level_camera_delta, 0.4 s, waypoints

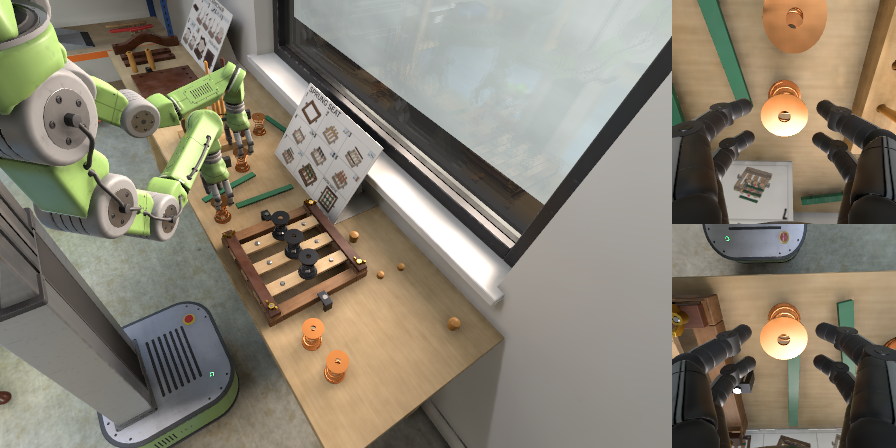R -284 814 798, 0 100 0, -55 0 83, 61, tips 18 -39 147, 18 39 146, -18 39 146, -18 -39 146. L -264 814 1048, 0 100 -1, -55 0 84, 62, tips 19 39 146, 18 -39 146, -18 -39 147, -18 39 146. Base. Camera 911, 7 75 66, 100 -9 0

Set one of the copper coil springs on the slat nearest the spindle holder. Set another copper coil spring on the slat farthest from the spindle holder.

R501524499500500500486t500508500i500492500m500492500r500507500 L500524500500500500486t500492500i500508500m500508500r500493500 B500500500
